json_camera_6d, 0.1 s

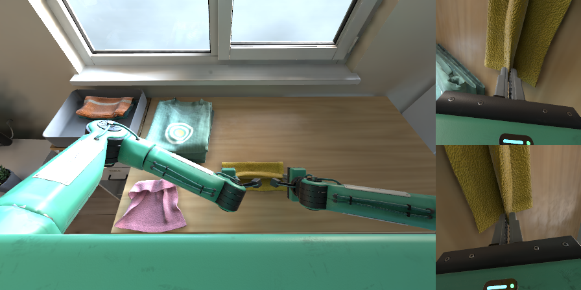R 271 130 734, -1 -4 100, 0 -100 -4, 5. L 36 130 730, 0 -5 100, 1 100 5, 4. Base. Head 0 54. Camera 1455, 0 -58 -81
{"right": {"position": [0.271, 0.130, 0.734], "rotation": [-1.000, 0.002, -0.005, -0.002, -0.999, -0.044], "gripper": 0.005}, "left": {"position": [0.036, 0.130, 0.730], "rotation": [1.000, -0.007, -0.002, 0.007, 0.999, 0.052], "gripper": 0.004}, "base": [0.000, 0.000, 0.000], "head": [0.000, 0.948]}

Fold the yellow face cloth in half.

{"right": {"position": [0.270, 0.131, 0.733], "rotation": [-1.000, 0.005, -0.002, -0.005, -0.999, -0.044], "gripper": 0.006}, "left": {"position": [0.036, 0.131, 0.730], "rotation": [1.000, -0.013, -0.003, 0.013, 0.999, 0.053], "gripper": 0.000}, "base": [0.000, 0.000, 0.000], "head": [-0.001, 0.948]}
